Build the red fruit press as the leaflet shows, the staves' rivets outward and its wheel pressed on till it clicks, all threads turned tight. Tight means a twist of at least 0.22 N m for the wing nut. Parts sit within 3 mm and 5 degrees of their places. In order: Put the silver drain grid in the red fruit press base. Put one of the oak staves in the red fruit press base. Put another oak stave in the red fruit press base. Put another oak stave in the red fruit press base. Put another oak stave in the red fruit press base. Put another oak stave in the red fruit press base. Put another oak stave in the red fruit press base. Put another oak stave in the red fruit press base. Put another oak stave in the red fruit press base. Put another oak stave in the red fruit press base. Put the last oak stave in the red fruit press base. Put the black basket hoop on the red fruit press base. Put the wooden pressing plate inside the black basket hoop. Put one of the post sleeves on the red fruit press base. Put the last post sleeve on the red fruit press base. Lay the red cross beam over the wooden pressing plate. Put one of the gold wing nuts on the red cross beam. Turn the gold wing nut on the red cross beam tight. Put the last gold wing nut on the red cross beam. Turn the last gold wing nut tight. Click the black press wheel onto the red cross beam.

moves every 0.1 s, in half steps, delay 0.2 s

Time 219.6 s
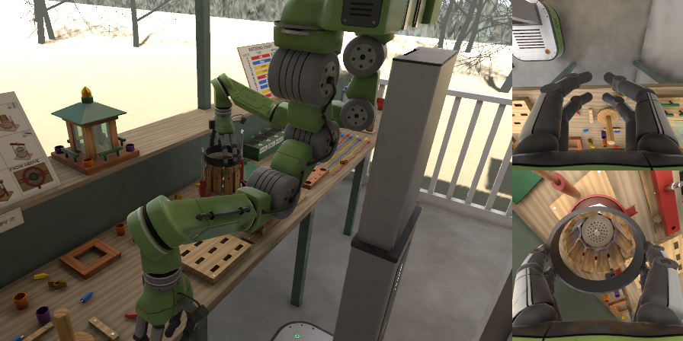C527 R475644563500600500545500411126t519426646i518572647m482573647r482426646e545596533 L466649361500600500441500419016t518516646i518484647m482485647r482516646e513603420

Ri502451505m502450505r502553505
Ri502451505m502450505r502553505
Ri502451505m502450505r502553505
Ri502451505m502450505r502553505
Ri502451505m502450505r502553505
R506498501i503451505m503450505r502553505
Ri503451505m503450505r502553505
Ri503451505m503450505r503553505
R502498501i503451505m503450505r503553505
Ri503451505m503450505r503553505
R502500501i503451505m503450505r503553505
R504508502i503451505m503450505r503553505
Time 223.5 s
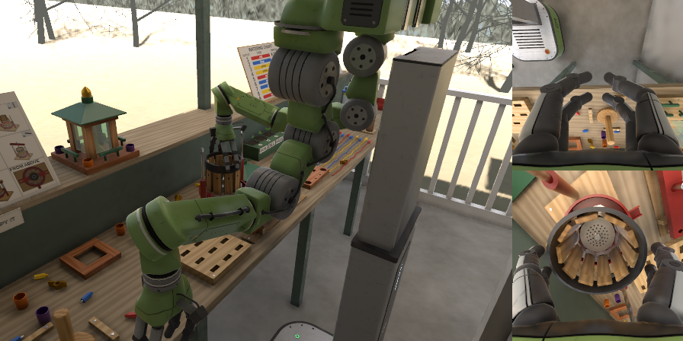C527 R475651563500600500545500411126t519417641i518583641m482583641r482417641e546599533 L466649361500600500441500419017t518517646i518484647m482484647r482516646e513603420

R513422509498504499500 L433504537500530500500t500505500
R528424524498510499500 L415504545500538500500
R546440540501516498500t500503502i500496502m500497502r500503502 L403504551501544503500
R567470558501522498500t500508505i500491505m500491505r500509505 L399506555501544503500
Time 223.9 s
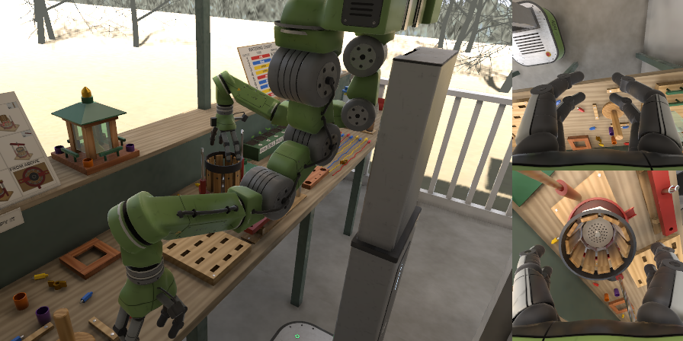C527 R477639564500600500544500410126t519417642i518583641m482583642r482417642e545594534 L456650366501600500429500429040t518528646i518472647m482472647r482528647e509603419

R582492571498528499500t500512505i500488505m500487505r500513505 L398504557501546503500
R589508579498532499500t500511503i500489503m500488503r500513503 L398504557501546503500
R591512580501532498500i500490501m500490501r500510501 L399504555499546502500e435480499
R591514580501532498500i500488500m500489500r500511500 L399504555499544502500e431474502
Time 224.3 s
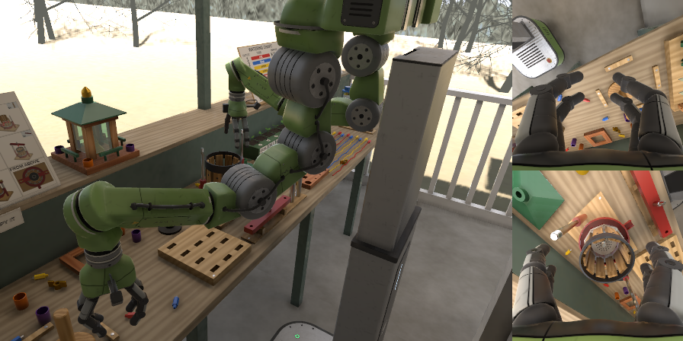C527 R491632577500600499527499404126t519427647i518573646m482573646r482428646e554591537 L432651378501600500409501459042t518529646i518471647m482471647r482529647e495600418

R590512577501532498500t500502500i500488500m500488500r500512500 L399504553501544503500
R593512576501534498500t500506500i500488500m500488500r500511500 L409504547501540503500
R595512573501534498500t500510500i500488500m500488500r500512500 L425504539500534504500
R600514567500534500500t500510499i500487500m500488500r500512500 L449516527500524504500
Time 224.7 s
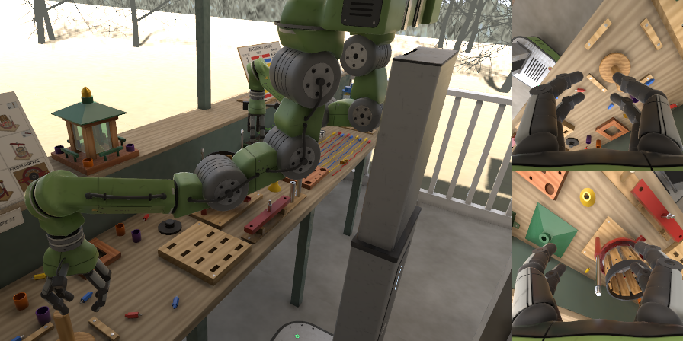C527 R507634591500600499507500400112t519432647i518560646m482560647r482440647e560593539 L413653388502600500401502486042t518529646i518471647m482471647r482529647e483596418

R604514560500534500500t500509499i500488500m500488500r500512500 L471528516501514503500
R611514552501534498500t500509500i500488500m500488500r500512500e530504507 L490534506501506503500
R613514544501536498500t500509500i500488500m500488500r500512500e533500502 L500530500
R614512533501536498500t500510500i500488500m500488500r500512500e533504497 L504518497
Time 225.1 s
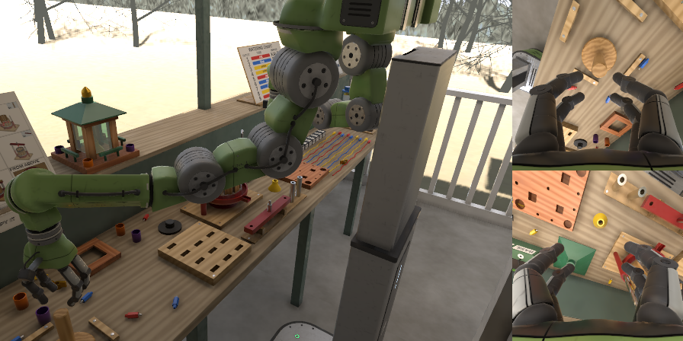C527 R527637605499600499482499402085t519445646i518545646m482545647r482455647e566595542 L401657395501600500400501505042t518529646i518471647m482471647r482529647e474593419

R616514525501536498500t500510500i500488500m500488500r500512500 L503506499
R618514517501534498500t500510500i500495500m500495500r500505500
R618514508501534498500t500512500i500495500m500495500r500505500
R618512499501534498500t500512500
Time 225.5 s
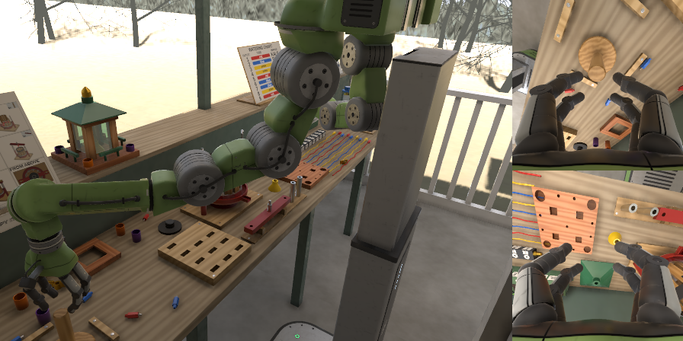C527 R551640613499600499457499410058t519457647i518531647m482531647r482469647e573596542 L400661395500600500400500506042t518529646i518471647m482471647r482529647e474595419

R618514490501534498500t500502500i500496499m500495499r500505499
R618514483501534498500t500510497i500482495m500483495r500517495
R616512478498532499500t500504500i500500501m500501500r500499500
R617512476498532499500t500509499i500491498m500492498r500509498
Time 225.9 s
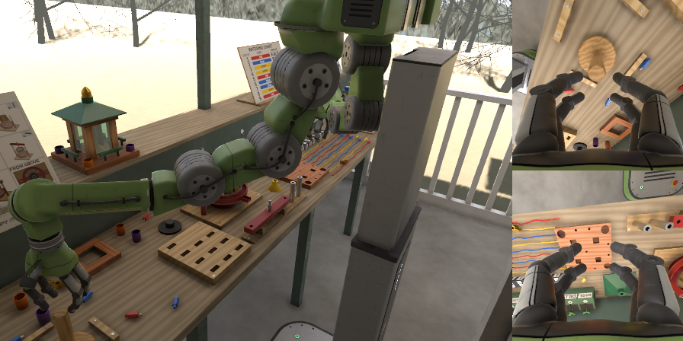C527 R578643613499600500434500425040t519469647i518525646m482524646r482476646e581599537 L400661395500600500400500506042t518529646i518471647m482471647r482529647e474595419

R617512476499532497500t500499501i500508502m500508502r500492502
R615514475499532497500
R613514474501532498500
R604512478501528498500
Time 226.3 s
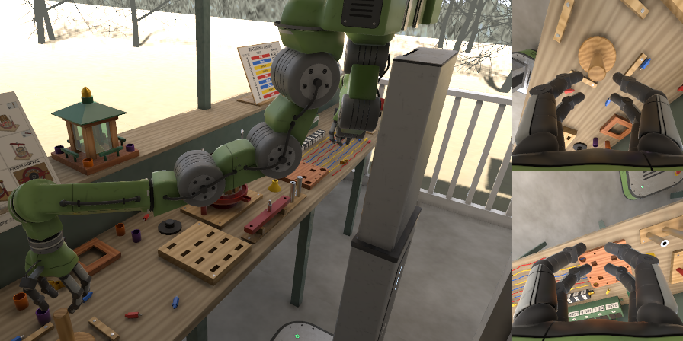C527 R602646608499600500418499442029t519476646i518520646m482521645r482480646e585601535 L400661395500600500400500506042t518529646i518471647m482471647r482529647e474595419

R589508481499524497500i500502500
R564506486499518497500
R543504491501512498500
R522502496
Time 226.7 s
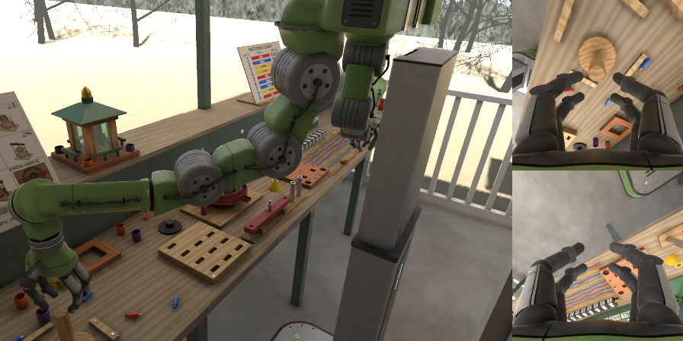C527 R623648603499600500409499460036t519474646i518526646m482525646r482475646e590602536 L400661395500600500400500506042t518529646i518471647m482471647r482529647e474595419

hold
R503500499498500499500
hold
hold
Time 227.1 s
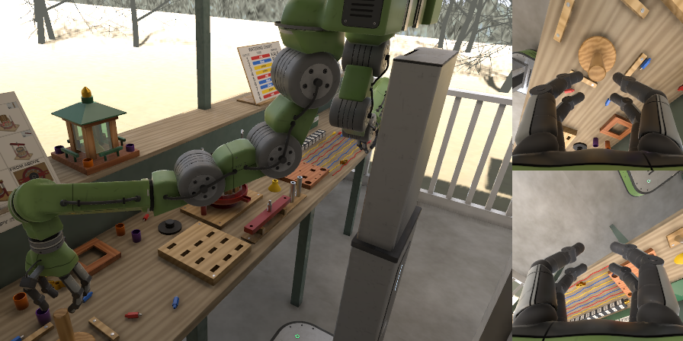C527 R626649602500600500407500463037t519474646i518526646m482525646r482475646e590602536 L400661395500600500400500506042t518529646i518471647m482471647r482529647e474595419

hold
hold
R501500498 L503498499
L504496500
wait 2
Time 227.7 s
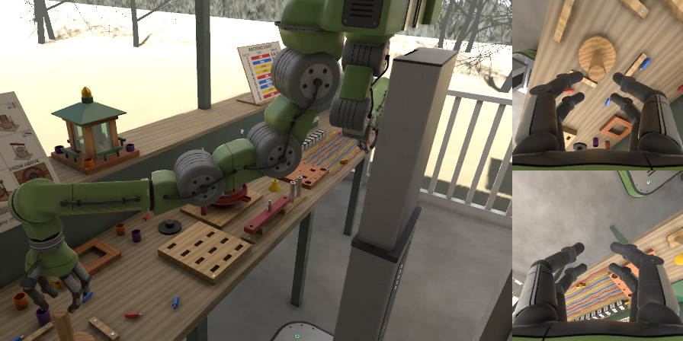C527 R626649602500600500407500463037t519474646i518526646m482525646r482475646e590602536 L400661395500600500400500506042t518529646i518471647m482471647r482529647e474595419

hold
L504512497
L504526497
L504532497
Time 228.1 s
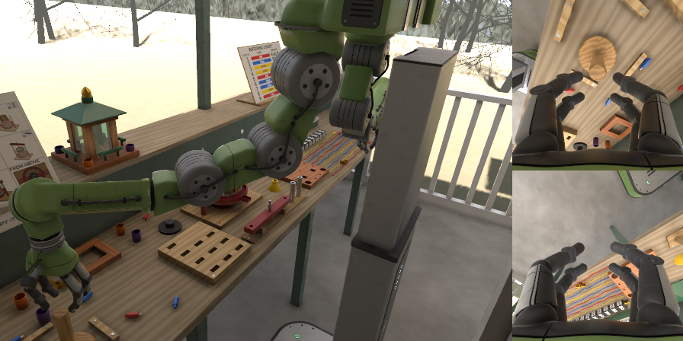C527 R626649602500600500407500463037t519474646i518526646m482525646r482475646e590602536 L401661395500600500400500506042t518529646i518471647m482471647r482529647e474595419

L503526499t500498500i500503500m500503500r500497500
L503514499t500496500i500505500m500505500r500495500
Lt500496500i500505500m500505500r500495500
Lt500496500i500505500m500505500r500495500
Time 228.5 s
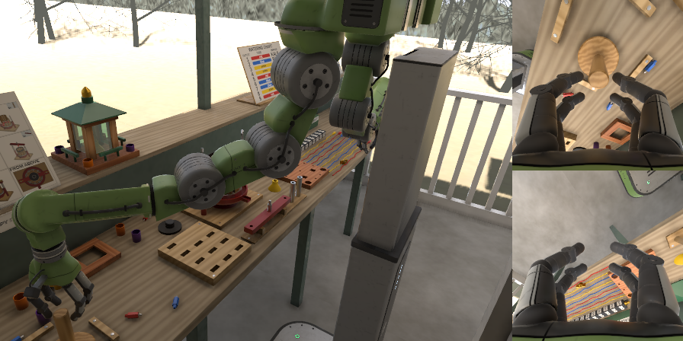C527 R626649602500600500407500463037t519474646i518526646m482525646r482475646e590602536 L401668395500600500400500506038t518527646i518473647m482473647r482527647e474597419

Lt500496500i500505500m500505500r500495500
Lt500496500i500505500m500505500r500495500
Lt500496500i500505500m500505500r500495500
Lt500501500i500501500m500505500r500495500
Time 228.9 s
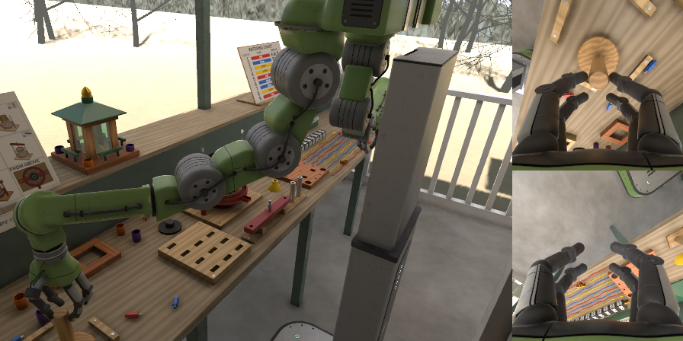C527 R626649602500600500407500463037t519474646i518526646m482525646r482475646e590602536 L401667395500600500400500506028t518523647i518479647m482479647r482521647e474597419

Lm500505500r500495500
Lm500505500r500495500
Lm500505500r500495500
Lm500506500r500495500
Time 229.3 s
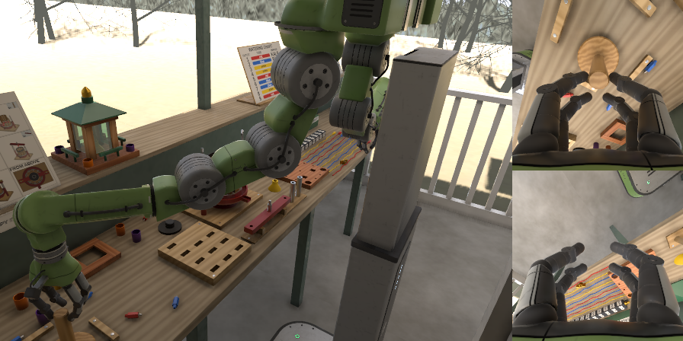C527 R626649602500600500407500463037t519474646i518526646m482525646r482475646e590602536 L401667395500600500400500506028t518524647i518479647m482485647r482516647e474597419

Lm500506500r500495500
Lm500506500r500495500
Lm500506500r500495500
Li500502500m500502500r500497500
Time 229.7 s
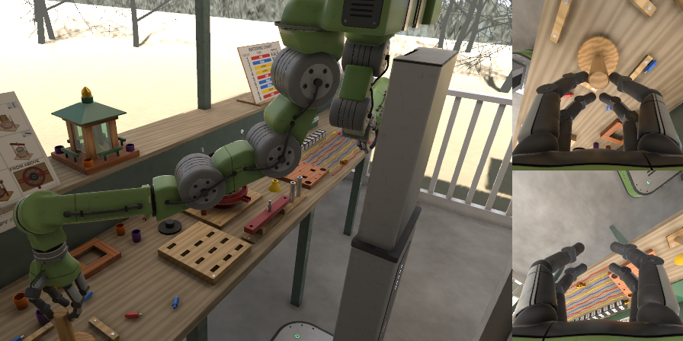C527 R626649602500600500407500463037t519474646i518526646m482525646r482475646e590602536 L401667395500600500400500506029t518524647i518479647m482491647r482510647e474597419

Lt500489497i500517494m500514492r500486493
Lt500479492i500531486m500528482r500473483
L500496500t500472487i500539477m500536473r500465474
L500482500i500538478m500534475
L503460499t500472487i500538478m500535475r500465476
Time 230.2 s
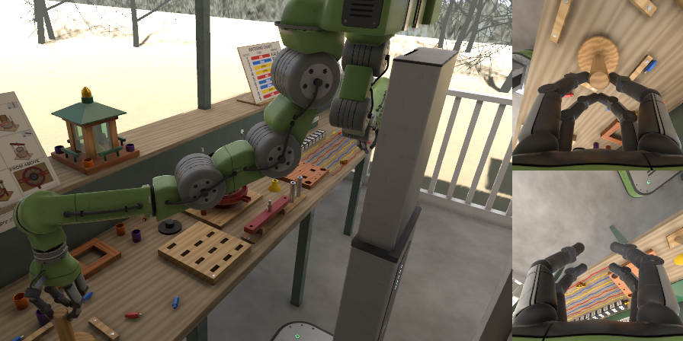C527 R626649602500600500407500463037t519474646i518526646m482525646r482475646e590602536 L401667395500600500400500506024t518522646i518482646m482496646r482506646e474597419

L503432499
L504408502
L503390511498504499500
R502502501 L507386522498506499500
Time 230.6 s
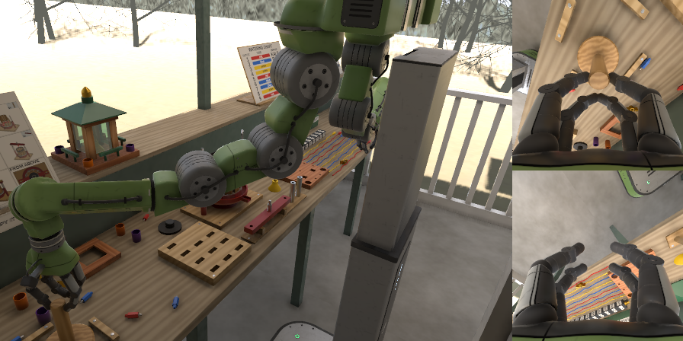C527 R626649602500600500407500463037t519474646i518526646m482525646r482475646e590602536 L401658395500600500400500506023t518521646i518482646m482496645r482505645e474595419

L508388540501510498500
L509396559501514498500
L513412579501518498500
L514428593501522498500
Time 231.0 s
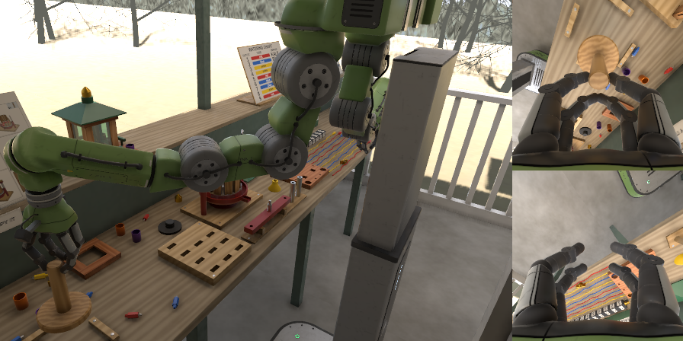C527 R626649602500600500407500463037t519474646i518526646m482525646r482475646e590602536 L402635401499600500401499511023t518521646i518482646m482496645r482505645e475587421

L517444604499524497500
L518456611501526498500
L519464614501528498500
L519464614501528498500
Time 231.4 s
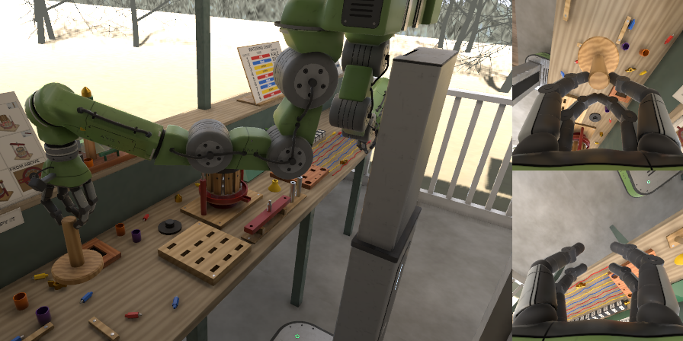C527 R626649602500600500407500463037t519474646i518526646m482525646r482475646e590602536 L404621421499600499404499526023t518521646i518482646m482496645r482505645e478581429

L519466614501526498500
L517466613501526498500
L517466613501528498500
L518464611501528498500
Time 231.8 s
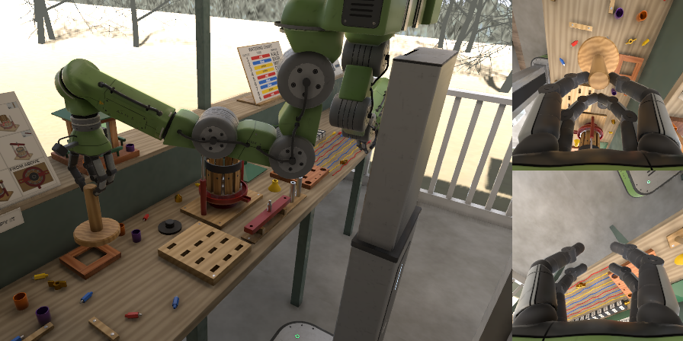C527 R626649602500600500407500463037t519474646i518526646m482525646r482475646e590602536 L408614445500600499410500545023t518521646i518482646m482496645r482505645e481576438

L517464613503526499500
L518466611502526501500
L518466611502526501500
L518464611500526500500
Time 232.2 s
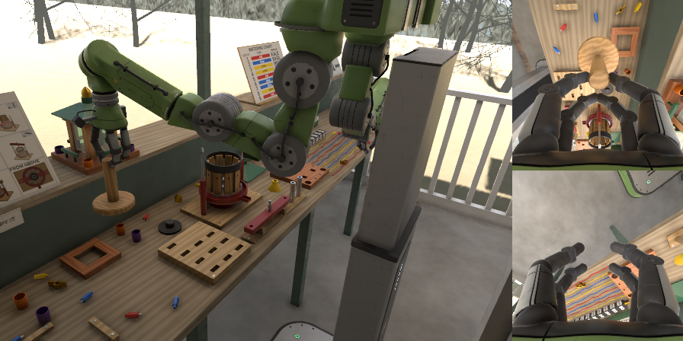C527 R626649602500600500407500463037t519474646i518526646m482525646r482475646e590602536 L411607469500600499421500561023t518521646i518482646m482496645r482505645e481570447

L518464611500526500500
L519466610502526501500
L522466609503528499500
L527466607503528499500
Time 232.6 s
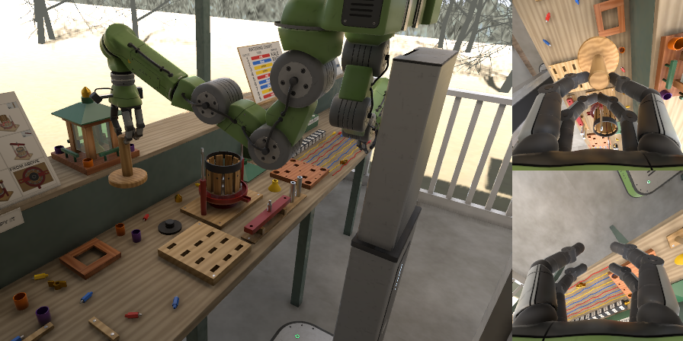C527 R626649602500600500407500463037t519474646i518526646m482525646r482475646e590602536 L415601492500600499434501575023t518521646i518482646m482496645r482505645e480564458

L537468606502528501500
L547470604502528501500
L557474598502528501500
L566476594502528501500
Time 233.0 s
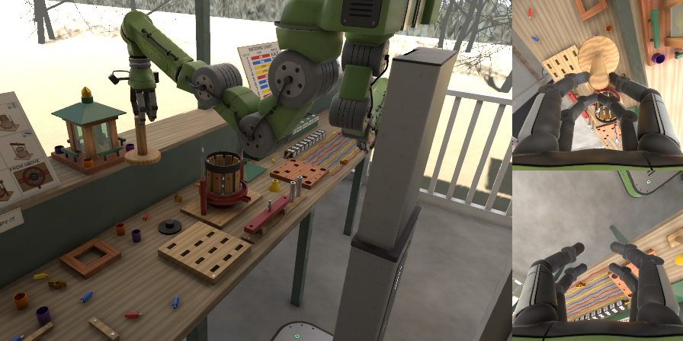C527 R626649603500600500407500463037t519474646i518526646m482525646r482475646e590602536 L422594519501600499453501588023t518521646i518482646m482496645r482505645e479556473

L575480585502526501500
L583482578502526501500
L592486569503526499500
L598490563503524499500
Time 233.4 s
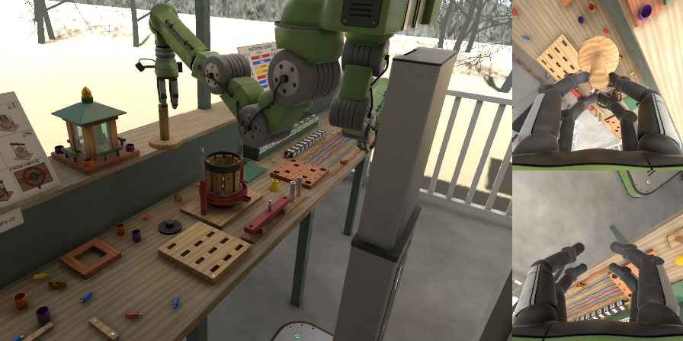C527 R626649603500600500407500463037t519474646i518526646m482525646r482475646e590602536 L435590536500600499469501595023t518521646i518482646m482496645r482505645e483553481

L601492558502524501500
L603496554500524500500
L603504552501524498500
L599518552501522498500
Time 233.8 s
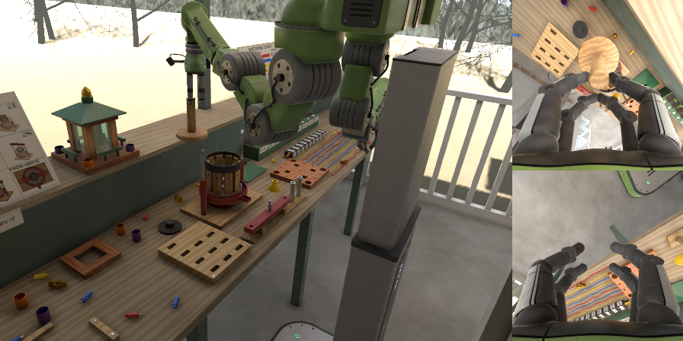C527 R626649603500600500407500463037t519474646i518526646m482525646r482475646e590602536 L458589551499600499489500599023t518521646i518482646m482496645r482505645e496552488

L585544545501518498500
L570568535500516500500
L546584520
L525582509503506499500
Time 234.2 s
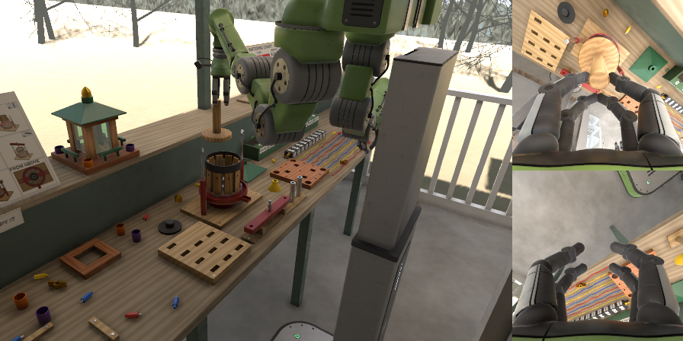C527 R626649603500600500407500463037t519474646i518526646m482525646r482475646e590602536 L475595561500600499502501600023t518521646i518482646m482496645r482505645e502555492

L509552500
L502516496
L500498496
hold
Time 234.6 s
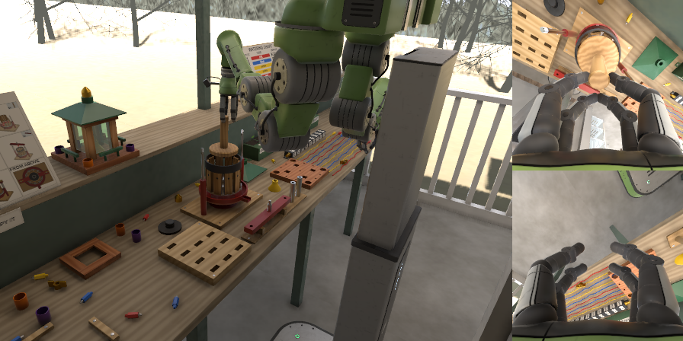C527 R626649603500600500407500463037t519474646i518526646m482525646r482475646e590602536 L480609563500600500506500600023t518521646i518482646m482496645r482505645e505568493

L501498498
L501510498
L500522496
L500520496
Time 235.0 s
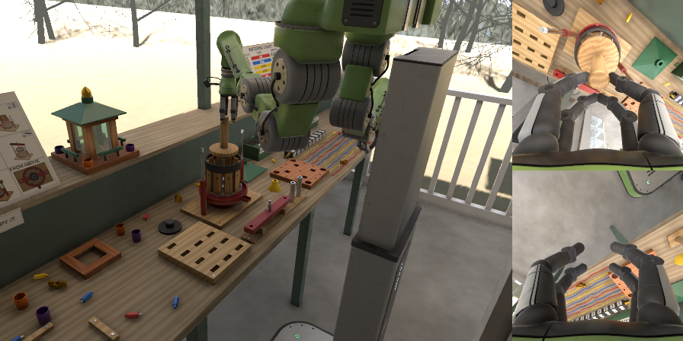C527 R626649603500600500407500463037t519474646i518526646m482525646r482475646e590602536 L480609563500600500506500600023t518521646i518482646m482496645r482505645e505569493

hold
hold
hold
hold
